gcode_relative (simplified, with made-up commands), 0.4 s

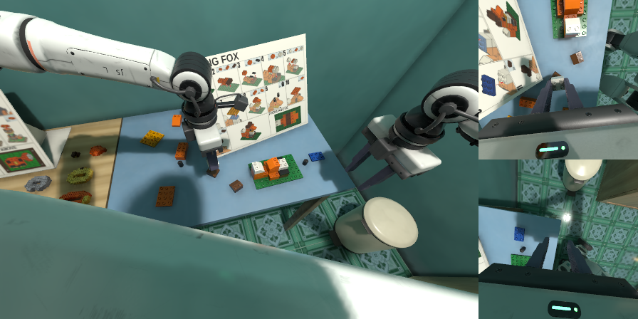R 420 -255 88, 0 0 -100, -89 -45 0, 47. L 391 149 84, 0 1 -100, -85 -53 0, 30. Head 12 57. Camera 139 14 514, 53 11 -84, 21 -98 0

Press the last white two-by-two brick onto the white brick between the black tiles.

T1 G91 G1 X0.0 Y0.1 Z0.0
T2 G91 G1 X30.1 Y-103.6 Z22.0 A0.0 B0.2 C-2.5 S20.9
